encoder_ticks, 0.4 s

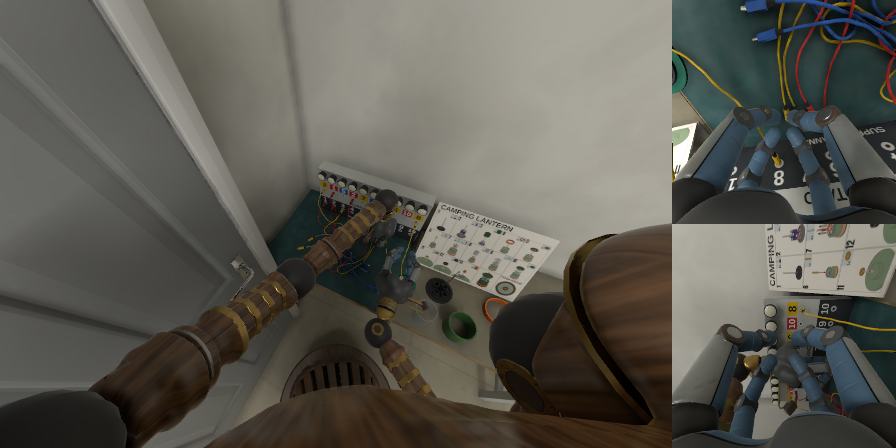R joints -14 -41 -7 121 -101 -57 -34, 432 -328 215, 81 -59 0, 42 57 -70, 36, tips 0 -28 179, 27 0 179, 0 27 179, -28 0 178. L joints -32 42 -31 54 18 -87 -39, 608 -301 69, 7 -5 -100, 9 99 -5, 20, tips 0 20 179, 20 0 179, 0 -20 179, -19 0 179. Torso joints 511. Base. Head -10 54. Camera 105 -17 946, 57 -10 -81, -18 -98 0
1893,1586,1969,3427,898,1405,1667,36,0,-28,179,27,0,179,0,27,179,-28,0,178,1687,2524,1698,2664,2258,1060,1605,20,0,20,179,20,0,179,0,-20,179,-19,0,179,511,0,0,2048,1929,2666

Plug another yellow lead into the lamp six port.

1893,1586,1969,3427,898,1405,1667,36,0,-28,179,27,0,179,0,27,179,-28,0,178,1686,2524,1696,2659,2256,1068,1600,23,0,22,179,23,0,179,0,-22,180,-22,0,179,511,0,0,2048,1929,2665
